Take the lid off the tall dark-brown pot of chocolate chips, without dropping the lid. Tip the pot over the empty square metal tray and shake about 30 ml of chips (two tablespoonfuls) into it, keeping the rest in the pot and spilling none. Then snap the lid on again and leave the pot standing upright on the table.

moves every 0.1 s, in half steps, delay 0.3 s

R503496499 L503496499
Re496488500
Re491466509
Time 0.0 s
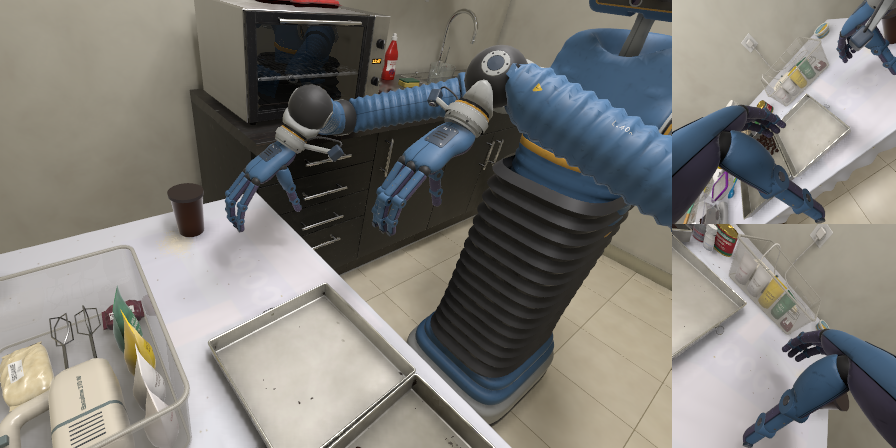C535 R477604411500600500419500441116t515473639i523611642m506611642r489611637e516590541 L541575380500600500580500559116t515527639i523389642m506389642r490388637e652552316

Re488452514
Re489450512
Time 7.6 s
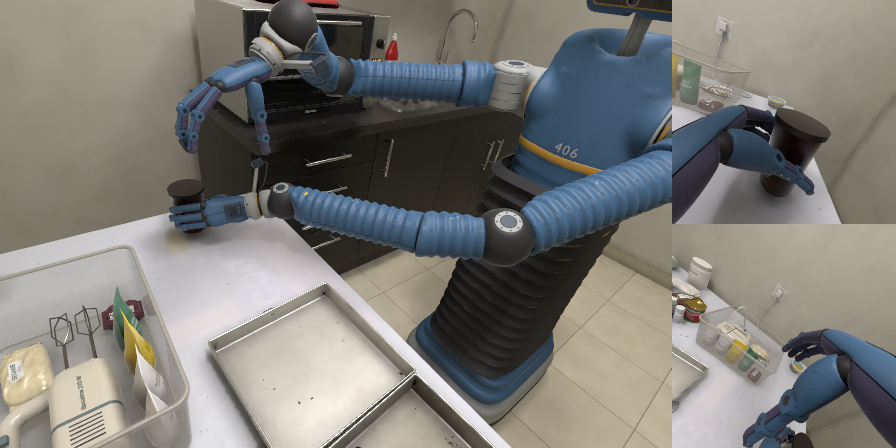C535 R462562398490596474423476441116t515473639i523611642m506611642r489612637e510558539 L425621438418537544552516584070t515501645i522414642m506417643r490419637e596594395

R490556497 L554490420500508500500e543502414
R496556500 L554492420500508500500e545500420
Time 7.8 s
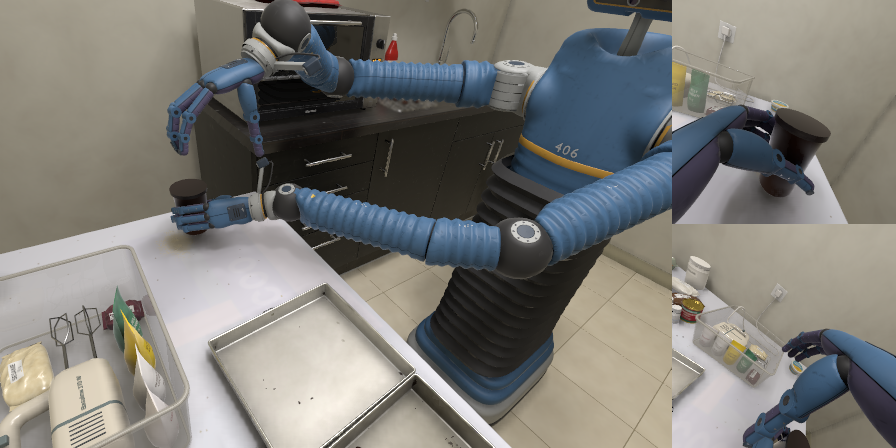C535 R459563396490596474423476441116t515473639i523611642m506611642r489612637e510558537 L430618431419537546554516583070t515500645i522414642m506417643r490419637e599593385

R500560500 L556496421500508500500e547500425
R503556499 L554496420502508501500t499477502e550496429
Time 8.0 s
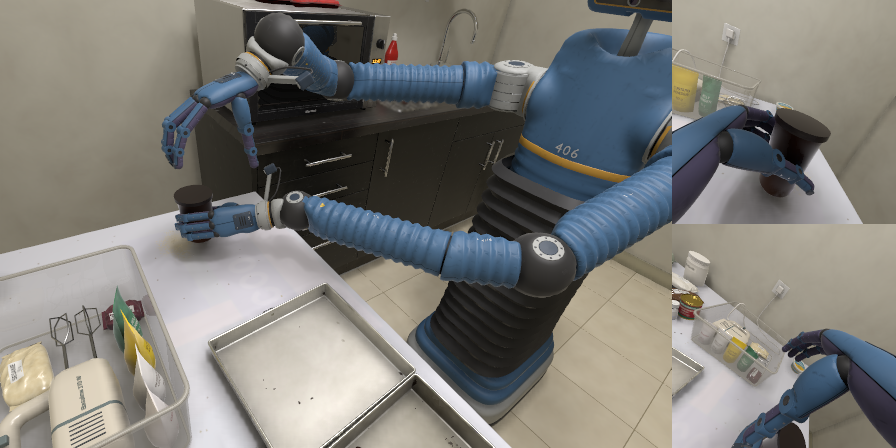C535 R457569395490596474423476441116t515473639i523611642m506611642r489612637e510561536 L435617423420537548556516581070t515500645i522414642m506417643r490419637e604593374

R504560500 L551498425502508501500e545496438
R503560499 L546498431500508500500e541496447
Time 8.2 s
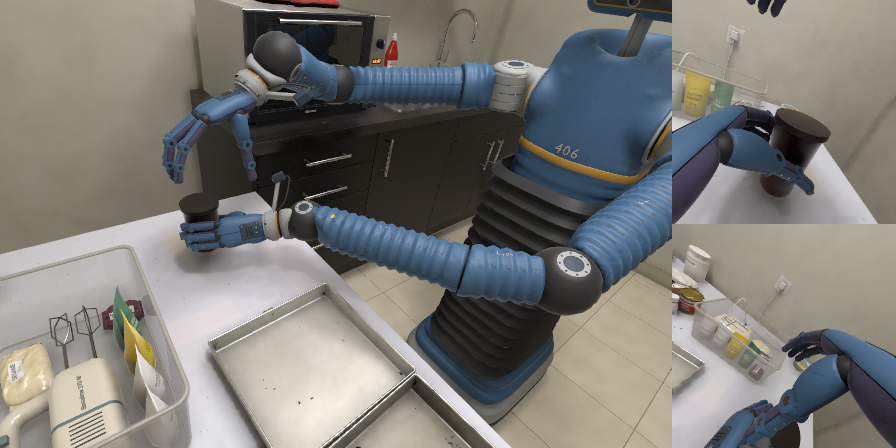C535 R456578395490596474423476441116t515473639i523611642m506611642r489612637e510565538 L443617412422537550559516579070t515500645i522414642m506417643r490419637e612593360

R502558501 L535496448500506500500e530496463
R503556499 L524498465500504500500e518498478
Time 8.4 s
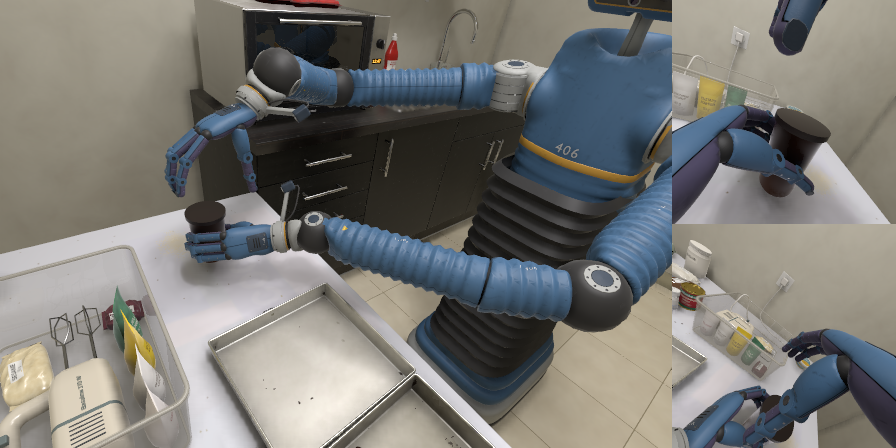C535 R456583395490596474423476441116t515473639i523611642m506611642r489612637e511567539 L447617406423537552560516578070t514501645i522414642m506417643r490419637e615592356

R502548501 L514496485
R502536501
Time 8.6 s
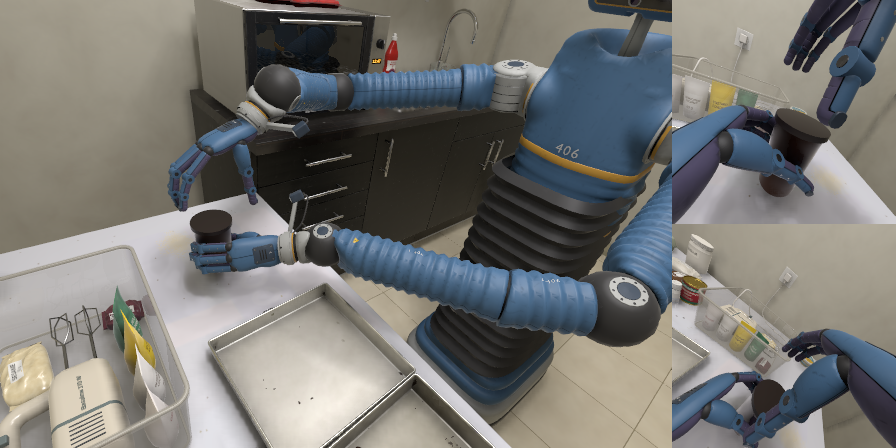C535 R456590395490596474423476441116t515473639i523611642m506611642r489612637e511570539 L451617399424537554562516577071t514501644i522414642m506417643r490419637e621592349

R503516499
hold
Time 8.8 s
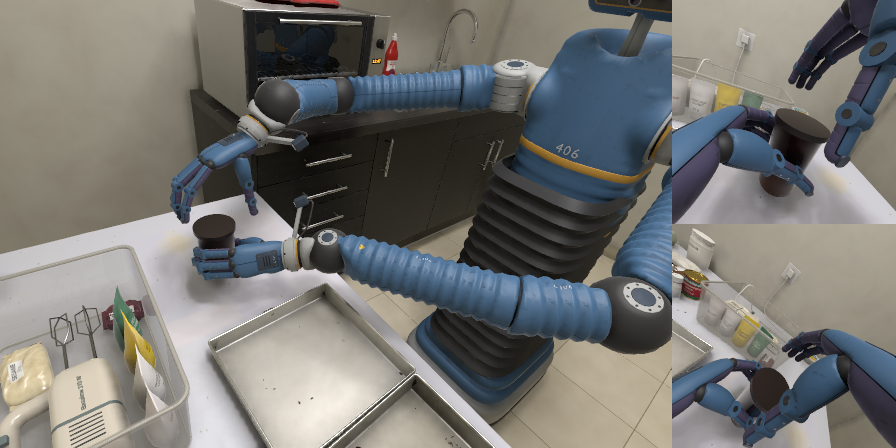C535 R456596395490596474423476441116t515473639i523611642m506611642r489612637e512573540 L453617396425537555563516576071t514501644i522414642m506417643r490419637e623591346

L503496499
hold
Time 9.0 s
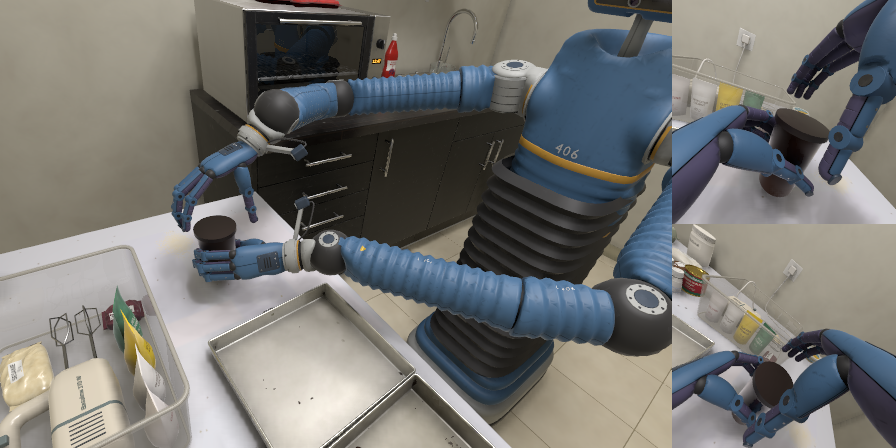C535 R456600395490596474423476441116t515473639i523611642m506611642r489612637e512575541 L453617396425537555563516576071t514501644i522414642m506417643r490419637e624591345

hold
hold
hold
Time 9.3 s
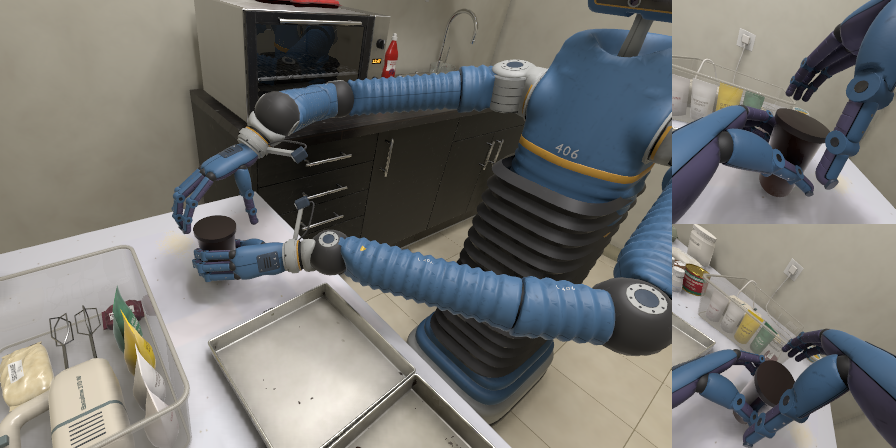C535 R456600395490596474423476441116t515473639i523611642m506611642r489612637e512575540 L453617396425537555563516576071t514501644i522414642m506417643r490419637e624591345

hold
R502494501 Lt501477502i500513498m500514496
L504496502
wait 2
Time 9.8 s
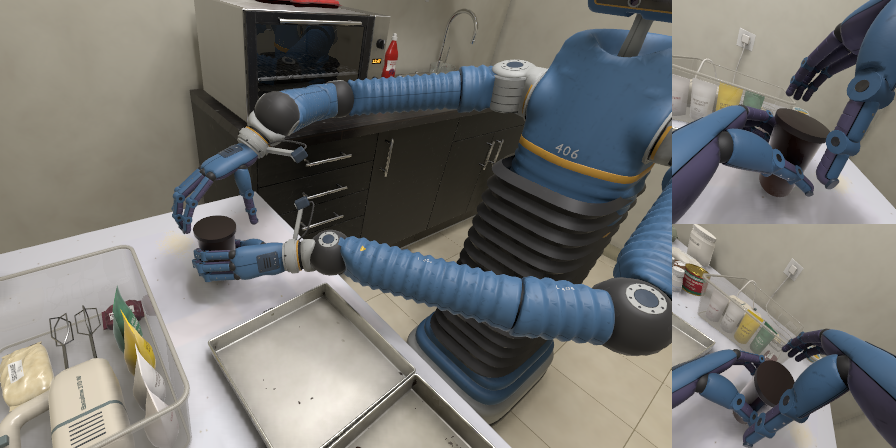C535 R456600395490596474423476441116t515473639i523611642m506611642r489612637e512575541 L453617396425537555563516576071t514501644i522414642m506417643r490419637e624591345

hold
R504510500t500503501i500497500m500497500r500497500
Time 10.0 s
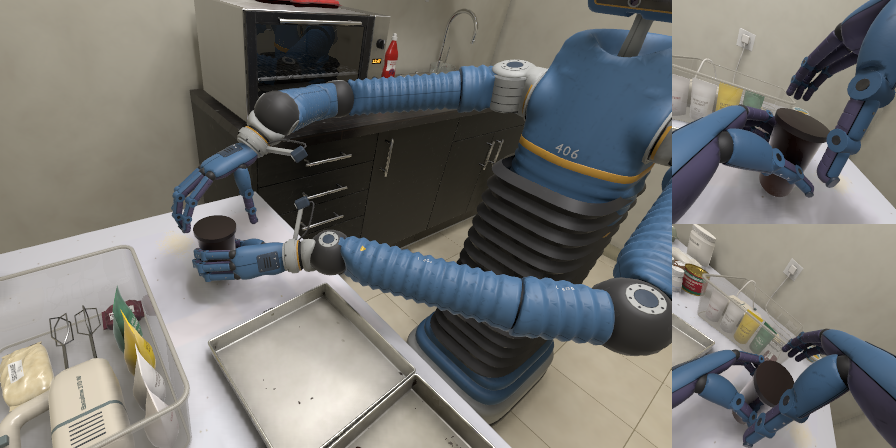C535 R456600395490596474423476441116t515473639i523611642m506611642r489612637e512575541 L453617396425537555563516576072t514503643i523414642m506417643r490419637e624591345

R503524499501500498500t500506502i500493500m500493500r500493500 L503494499
R502524501t500509502i500491500m500490500r500490500
R502514501503500499500t500510501i500490500m500490500r500490500
